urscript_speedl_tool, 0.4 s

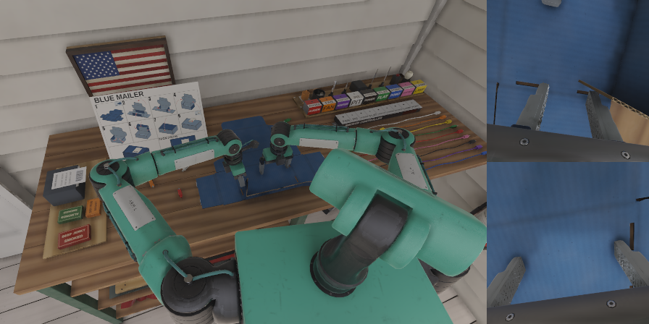R 149 879 691, -1 100 2, 95 0 30, 106. L 3 847 610, 20 98 -2, 29 -8 -95, 45. Base. Camera 893, 1 77 64, 100 -2 0

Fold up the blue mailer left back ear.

speedl(in_tool([0.000, -0.001, 0.000, 0.00, 0.00, 0.00]), a=5) # right
rq_move(7) # right
speedl(in_tool([-0.085, -0.009, -0.027, 0.33, -0.03, -0.23]), a=5) # left
rq_move(174) # left
set_base([0.000, 0.000, 0.000])
